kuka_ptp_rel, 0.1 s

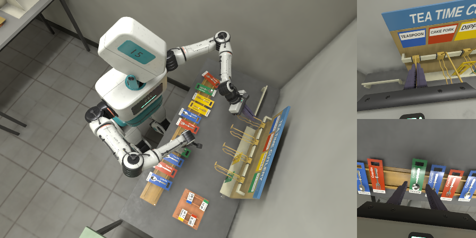R joints 104 8 -112 94 111 -73 62, 384 -2 73, -13 -4 -99, 27 -96 0, 63. L joints 114 65 -105 117 51 -74 76, 589 358 279, 77 25 -59, 31 -95 0, 4. Torso joints 300. Base. Camera 543 -257 1311, -21 29 -93, 71 70 5

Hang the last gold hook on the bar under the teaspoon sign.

L: GRIP(0.1)
